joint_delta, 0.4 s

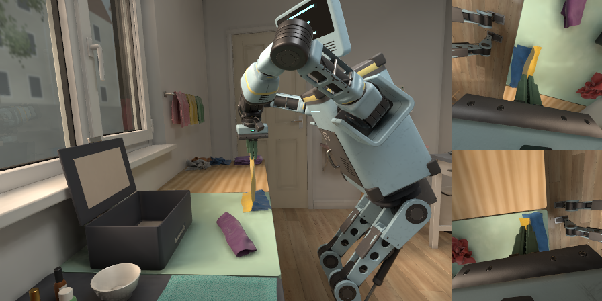R joints 132 27 -102 111 99 -90 -14, 442 -118 210, 2 -18 -98, -100 -9 0, 2. L joints 155 32 -127 120 -63 54 165, 420 114 220, 1 -17 -99, 100 9 -1, 2. Torso joints 409. Base. Camera 396 1146 389, 12 -98 -14, -99 -12 -5

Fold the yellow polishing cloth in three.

R480510485559475522551498 L478502495556436470573501 T501 B500500500
